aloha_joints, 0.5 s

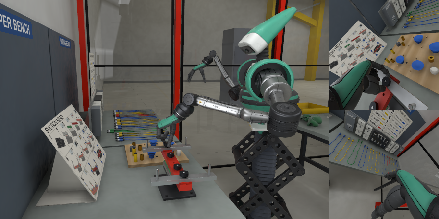R joints 18 55 38 114 63 -111 0, 377 -481 304, 0 0 -100, 100 0 0, 96, tips 15 -12 123, 21 106 124, 4 106 125, -13 107 122, -28 104 102. L joints -9 69 12 118 60 -62 18, 451 369 112, 1 0 -100, -99 12 -1, 4, tips -1 -34 124, 31 -61 126, 7 -45 74, -10 -41 66, -21 -40 60. Torso joints 311. Base. Camera 279 1348 463, 18 -96 -20, -98 -18 1
[-0.150, 1.209, 0.204, 2.066, 1.055, -1.089, 0.312, 0.04, -0.001, -0.034, 0.124, 0.031, -0.061, 0.126, 0.007, -0.045, 0.074, -0.010, -0.041, 0.066, -0.021, -0.040, 0.060, 0.306, 0.962, 0.668, 1.987, 1.107, -1.937, 0.001, 1.00, 0.015, -0.012, 0.123, 0.021, 0.106, 0.124, 0.004, 0.106, 0.125, -0.013, 0.107, 0.122, -0.028, 0.104, 0.102, 0.311, 0.000, 0.000, 0.000]

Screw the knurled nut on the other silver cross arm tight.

[-0.150, 1.208, 0.203, 2.066, 1.055, -1.089, 0.311, 0.21, 0.015, -0.022, 0.125, 0.016, -0.072, 0.126, 0.007, -0.045, 0.074, -0.010, -0.041, 0.066, -0.021, -0.040, 0.060, 0.306, 0.962, 0.668, 1.986, 1.107, -1.937, 0.001, 1.00, 0.015, -0.012, 0.123, 0.021, 0.106, 0.124, 0.004, 0.106, 0.125, -0.013, 0.107, 0.122, -0.028, 0.104, 0.102, 0.311, 0.000, 0.000, 0.000]
